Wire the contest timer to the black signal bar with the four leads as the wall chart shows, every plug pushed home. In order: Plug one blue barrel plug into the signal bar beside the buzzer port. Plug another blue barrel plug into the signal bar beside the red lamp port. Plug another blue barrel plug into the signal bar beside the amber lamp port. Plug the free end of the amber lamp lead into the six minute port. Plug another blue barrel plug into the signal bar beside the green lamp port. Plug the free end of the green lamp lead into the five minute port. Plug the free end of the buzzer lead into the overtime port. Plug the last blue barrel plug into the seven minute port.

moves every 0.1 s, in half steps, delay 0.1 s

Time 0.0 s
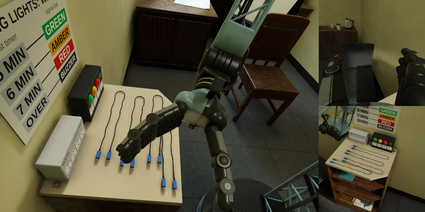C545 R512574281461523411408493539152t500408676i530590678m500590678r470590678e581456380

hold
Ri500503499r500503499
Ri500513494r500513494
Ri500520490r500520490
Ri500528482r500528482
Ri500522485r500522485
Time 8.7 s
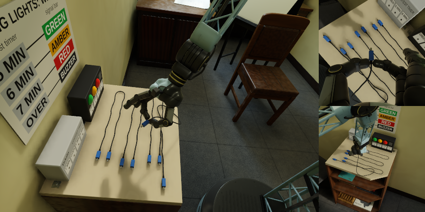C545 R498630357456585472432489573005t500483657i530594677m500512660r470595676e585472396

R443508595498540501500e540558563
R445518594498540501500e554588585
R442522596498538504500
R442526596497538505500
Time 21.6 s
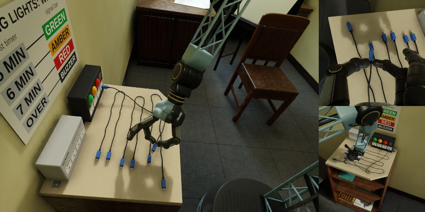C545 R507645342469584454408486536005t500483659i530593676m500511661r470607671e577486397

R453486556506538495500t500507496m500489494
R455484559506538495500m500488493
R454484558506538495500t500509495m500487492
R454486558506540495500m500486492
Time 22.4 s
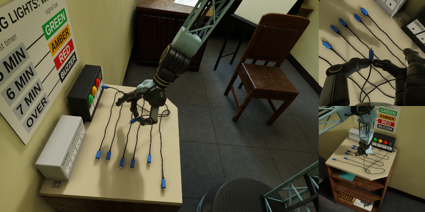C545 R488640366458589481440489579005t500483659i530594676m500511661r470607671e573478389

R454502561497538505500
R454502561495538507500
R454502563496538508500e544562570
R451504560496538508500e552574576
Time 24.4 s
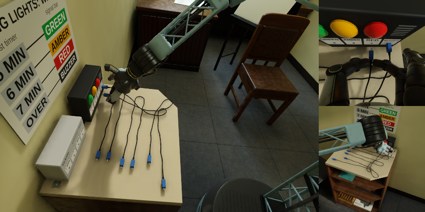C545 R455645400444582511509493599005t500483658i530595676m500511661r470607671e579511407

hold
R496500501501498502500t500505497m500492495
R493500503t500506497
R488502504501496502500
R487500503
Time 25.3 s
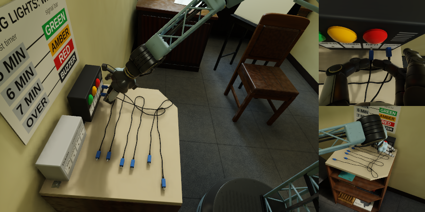C545 R451645401442581511507492599005t500483659i530595677m500511661r470607671e576511405

R483500504500506500500t500507496m500490494
R480500504500508500500t500508496m500488493
R480500501t500509495m500486492
R480500501t500510495m500484492
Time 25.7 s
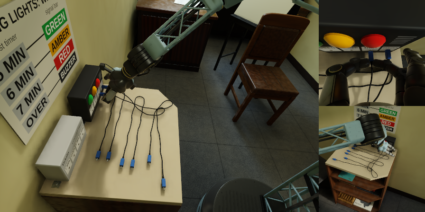C545 R449645401443581512511492599006t500483658i530595677m500512660r470607671e574512403

Rt500511494m500483491
Rt500512493m500482490
hold
hold
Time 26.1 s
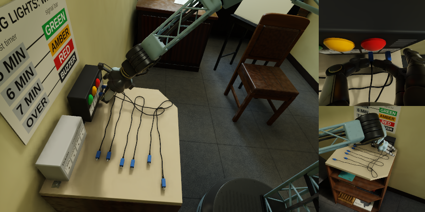C545 R448645401443581513511492599006t500483658i530595677m500512659r470607671e573512402

hold
R491500502
R494500499
R497502500
R500502500t500509495m500486493
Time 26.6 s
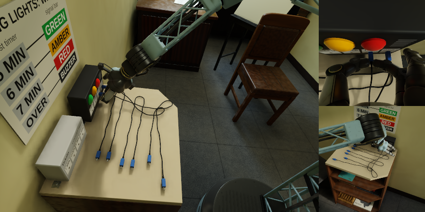C545 R448645401443581513511492599006t500483658i530595677m500512659r470607671e574512403

Rt500503498m500495498
Rt500499500m500501500
hold
Rt500499500
Rt500498500m500502500
Rt500496500m500504500
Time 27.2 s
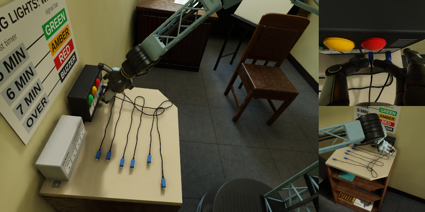C545 R448645401443581513511492599007t500482658i530595677m500513659r470607671e574512403

Rt500495500m500504500
Rt500497500i500502499r500501499
Rt500500499i500516492m500502501r500508494
Rt500502500i500522487r500507495
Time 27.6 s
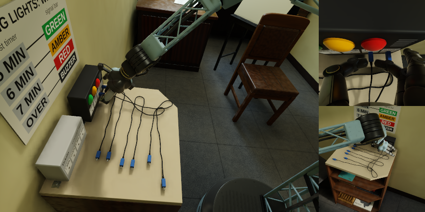C545 R448645401443581513511492599016t500477658i530595676m500517659r470606672e574512403

Rt500502500i500521486r500515489
Ri500515489r500511491
Ri500510492r500508494
Ri500506495r500507494
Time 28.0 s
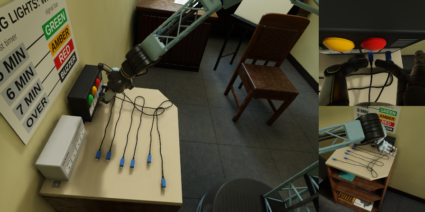C545 R448645401443581513511492599015t500479658i530620661m500517660r470617663e574512403

R503498500t500499500m500502500r500506494
R507494499e509500508
R514486499i500501499r500504496
R527478496500498500500r500505496
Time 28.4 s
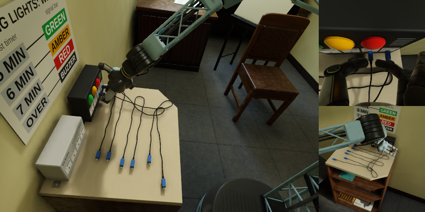C545 R449645401443581513511492599017t500479658i530624658m500519660r470620661e574512403

R539472491500494500500
R550478482497486500500
R554486472496478498500r500501499
R557494459493470498500
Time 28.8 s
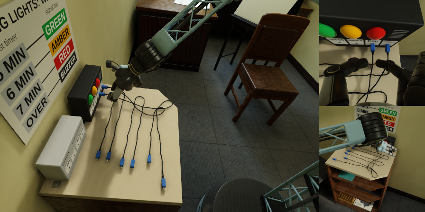C545 R458640399442581509505492600017t500479658i530624657m500519660r470625657e581506407

R558498451492464496500
R559500449492462496500
R556498449493462495500
R559500449493462495500
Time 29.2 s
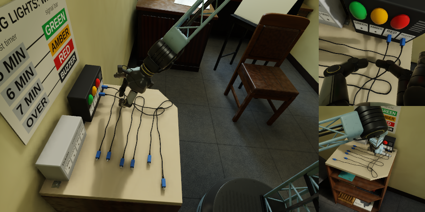C545 R470639388444582491480497598017t500479658i530624657m500519660r470625657e584496406

R556498449493462495500e445428423
R559500449494462492500e448440426
R556496449494462492500e457454437
R558498448494460492500
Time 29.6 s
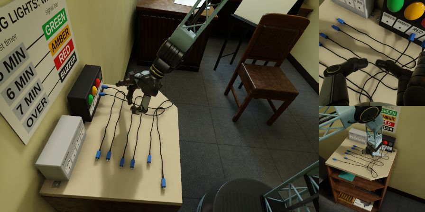C545 R482639377451583474455501589017t500479658i530624657m500519660r470625657e576483395

R556500449495460491500
R554500449498462491500
R554500449498462491500
R555498450500462490500
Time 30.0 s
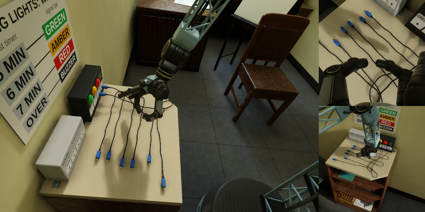C545 R494639366464585461432505573017t500479658i530624657m500519660r470625657e571478387

R552498450501462489500
R551498448503462487500
R552500450504462486500
R551498451506462488500
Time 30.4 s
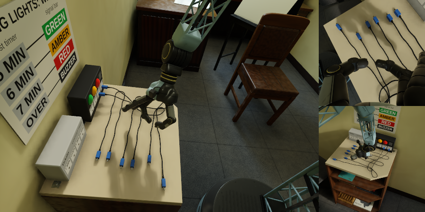C545 R506639356481587454416510553017t500479658i530624657m500519660r470625657e566474379

R551498448504462489500
R552500447504462489500
R550500447507462489500
R550498447508462491500
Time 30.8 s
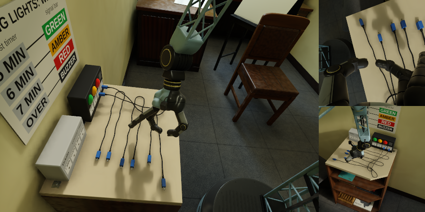C545 R517639346500589455406514530017t500479658i530624657m500519660r470625657e561470368

R550498447508462491500
R551498451508464491500e470484421
R544500456509466492500
R534498462506474495500
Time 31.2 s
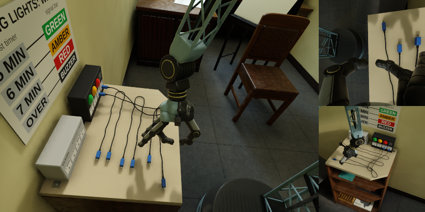C545 R529639336515591462402519506017t500479658i530624657m500519660r470625657e555467355

R521498475505482496500
R511500488
hold
R500500500
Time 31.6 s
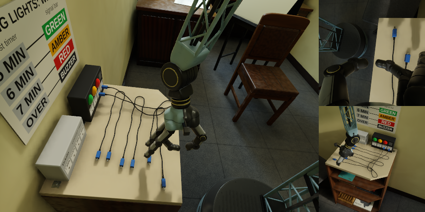C545 R533639331521592467402520496017t500479658i530624657m500519660r470625657e553465346

hold
hold
hold
R493506485
R488514469
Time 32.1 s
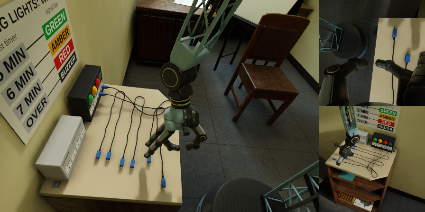C545 R533639331521592467402520496017t500479658i530624657m500519660r470625657e553465346

R484524461
R486530467
R494530479
R499526493
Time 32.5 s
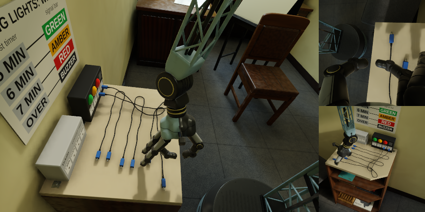C545 R530642326521592467402521496017t500479658i530624657m500519660r470625657e549469343

R507516499500500500500
R516508500
R529502497
R534498498
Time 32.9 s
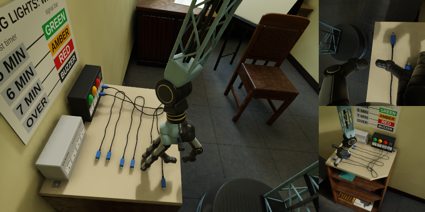C545 R531647324521592467402521495017t500479658i530624657m500519660r470625657e548472343

R527488499
R506478501
R480472504497502503500
R457476507493506508500
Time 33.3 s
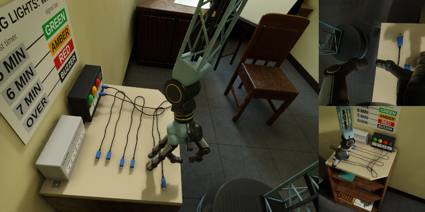C545 R536645323521592467402521496017t500479658i530624657m500519660r470625657e550469345

R435492512489512514500
R420506513487514519500
R415514515486516521500
R413514514485516523500e519542580
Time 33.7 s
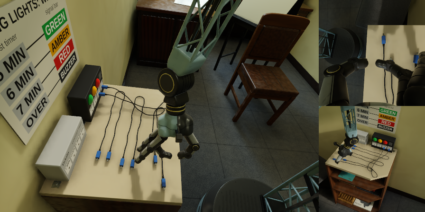C545 R523642325511591460401512501017t500479658i530624657m500519660r470625657e553470354

R415514515485514523500e520548582
R413514514486514524500
R413514514486514524500
R418514513488514523500
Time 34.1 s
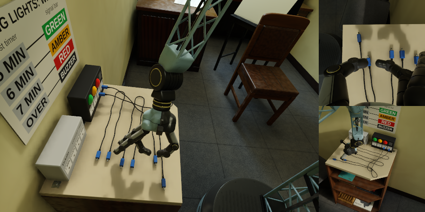C545 R505645328493587451401498510017t500479658i530624657m500519660r470625657e556479369

R432512511491512520500
R449508508494510515500
R473504504
R490502500498502504500
